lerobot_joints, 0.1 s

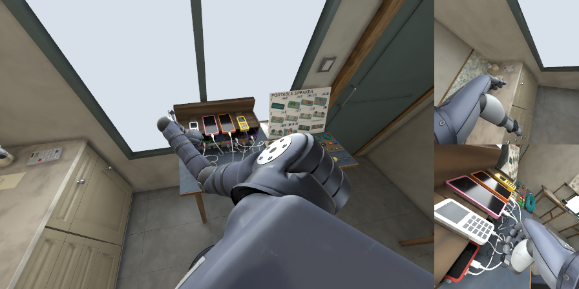R joints 32 2 12 70 -45 -114 108, 509 -412 137, 3 -9 -100, -67 -74 4, 0, tips 17 38 105, 19 55 108, 7 45 62, -10 42 56, -22 42 51. L joints 84 15 -50 88 45 -108 51, 608 60 520, 0 0 -100, -100 0 0, 96, tips 15 12 123, 21 -106 124, 4 -106 125, -13 -107 122, -28 -104 102. Torso joints 909. Base. Head -53 50. Camera 97 -62 756, 39 -51 -76, -79 -61 0
{"right_j1.pos": 31.9, "right_j2.pos": 2.0, "right_j3.pos": 12.5, "right_j4.pos": 70.4, "right_j5.pos": -45.0, "right_j6.pos": -114.2, "right_j7.pos": 108.2, "right_grip.pos": 0, "right_thumb_x.pos": 17.5, "right_thumb_y.pos": 37.6, "right_thumb_z.pos": 105.0, "right_index_x.pos": 19.2, "right_index_y.pos": 54.6, "right_index_z.pos": 107.7, "right_middle_x.pos": 6.5, "right_middle_y.pos": 45.2, "right_middle_z.pos": 62.2, "right_ring_x.pos": -10.4, "right_ring_y.pos": 41.9, "right_ring_z.pos": 56.0, "right_little_x.pos": -22.0, "right_little_y.pos": 41.8, "right_little_z.pos": 50.6, "left_j1.pos": 84.0, "left_j2.pos": 15.3, "left_j3.pos": -50.4, "left_j4.pos": 88.3, "left_j5.pos": 45.5, "left_j6.pos": -107.9, "left_j7.pos": 50.6, "left_grip.pos": 100, "left_thumb_x.pos": 15.1, "left_thumb_y.pos": 12.0, "left_thumb_z.pos": 123.1, "left_index_x.pos": 21.1, "left_index_y.pos": -105.6, "left_index_z.pos": 124.2, "left_middle_x.pos": 4.0, "left_middle_y.pos": -106.2, "left_middle_z.pos": 125.3, "left_ring_x.pos": -12.6, "left_ring_y.pos": -106.9, "left_ring_z.pos": 121.5, "left_little_x.pos": -28.1, "left_little_y.pos": -104.4, "left_little_z.pos": 102.2, "t1.pos": 909.1, "forward.pos": 0.0, "left.pos": 0.0, "turn_left.pos": 0.0, "pan.pos": -52.6, "tilt.pos": 49.7}

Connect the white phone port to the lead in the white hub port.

{"right_j1.pos": 31.9, "right_j2.pos": 2.1, "right_j3.pos": 12.5, "right_j4.pos": 70.4, "right_j5.pos": -44.9, "right_j6.pos": -114.1, "right_j7.pos": 108.2, "right_grip.pos": 0, "right_thumb_x.pos": 19.6, "right_thumb_y.pos": 52.5, "right_thumb_z.pos": 96.1, "right_index_x.pos": 22.2, "right_index_y.pos": 38.5, "right_index_z.pos": 96.4, "right_middle_x.pos": 6.5, "right_middle_y.pos": 44.8, "right_middle_z.pos": 63.0, "right_ring_x.pos": -10.2, "right_ring_y.pos": 41.7, "right_ring_z.pos": 56.2, "right_little_x.pos": -21.4, "right_little_y.pos": 41.4, "right_little_z.pos": 50.8, "left_j1.pos": 84.0, "left_j2.pos": 15.3, "left_j3.pos": -50.4, "left_j4.pos": 88.2, "left_j5.pos": 45.5, "left_j6.pos": -107.9, "left_j7.pos": 50.6, "left_grip.pos": 100, "left_thumb_x.pos": 15.0, "left_thumb_y.pos": 12.0, "left_thumb_z.pos": 123.1, "left_index_x.pos": 21.1, "left_index_y.pos": -105.6, "left_index_z.pos": 124.2, "left_middle_x.pos": 4.0, "left_middle_y.pos": -106.2, "left_middle_z.pos": 125.3, "left_ring_x.pos": -12.6, "left_ring_y.pos": -106.9, "left_ring_z.pos": 121.5, "left_little_x.pos": -28.2, "left_little_y.pos": -104.4, "left_little_z.pos": 102.2, "t1.pos": 909.1, "forward.pos": 0.1, "left.pos": -0.2, "turn_left.pos": 0.0, "pan.pos": -52.5, "tilt.pos": 49.7}
